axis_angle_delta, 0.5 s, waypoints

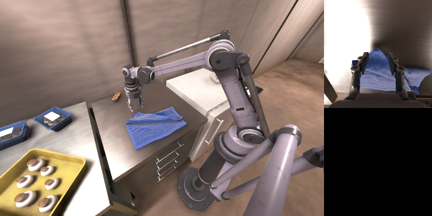R 523 191 62, 0 0 -100, -17 -98 0, 52. Camera 59 422 521, 52 -51 -69, -70 -72 0

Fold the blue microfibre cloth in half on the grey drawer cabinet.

position: 0.0 0.7 -4.4; rotation: 0.00 -0.01 -1.00 1.4
